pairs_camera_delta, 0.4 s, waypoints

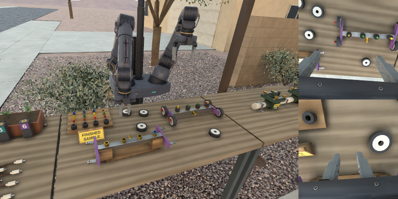R -136 73 942, -6 88 47, 93 -12 34, 32. L 193 -239 966, -6 88 47, 93 -11 34, 110. Base. Camera 641, 6 -88 -47

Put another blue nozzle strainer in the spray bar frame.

R: position x=-83 y=-25 z=+52 rotation rx=+0.2 ry=-0.1 rz=+0.3 | L: position x=+0 y=+0 z=+0 rotation rx=-0.1 ry=+0.0 rz=-0.1 | base forward=+0 left=+0 turn_left=+0.0
